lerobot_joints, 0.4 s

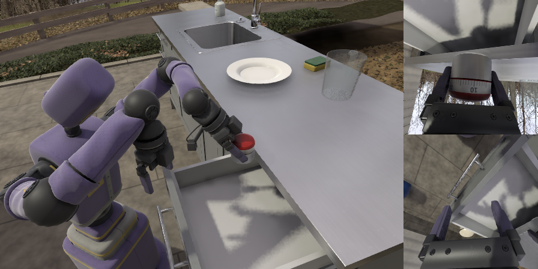R joints 132 14 -76 77 -65 115 -108, 370 -19 985, 0 0 -100, 0 100 0, 68. L joints -27 143 57 98 89 -71 71, 499 173 954, 63 18 -76, -28 96 0, 61. Torso joints 162. Camera 666 -323 1398, -40 69 -60, 89 45 -7
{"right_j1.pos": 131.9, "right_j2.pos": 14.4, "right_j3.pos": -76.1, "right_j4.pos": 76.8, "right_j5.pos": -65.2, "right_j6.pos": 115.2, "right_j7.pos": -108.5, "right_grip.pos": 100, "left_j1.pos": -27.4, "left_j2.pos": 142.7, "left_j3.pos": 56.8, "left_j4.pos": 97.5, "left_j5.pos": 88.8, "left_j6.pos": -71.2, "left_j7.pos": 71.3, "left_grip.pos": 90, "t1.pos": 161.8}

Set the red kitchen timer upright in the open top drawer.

{"right_j1.pos": 132.0, "right_j2.pos": 14.3, "right_j3.pos": -76.0, "right_j4.pos": 76.7, "right_j5.pos": -65.1, "right_j6.pos": 115.3, "right_j7.pos": -108.4, "right_grip.pos": 100, "left_j1.pos": -43.3, "left_j2.pos": 141.1, "left_j3.pos": 60.6, "left_j4.pos": 107.3, "left_j5.pos": 71.4, "left_j6.pos": -70.1, "left_j7.pos": 87.1, "left_grip.pos": 75, "t1.pos": 161.1}
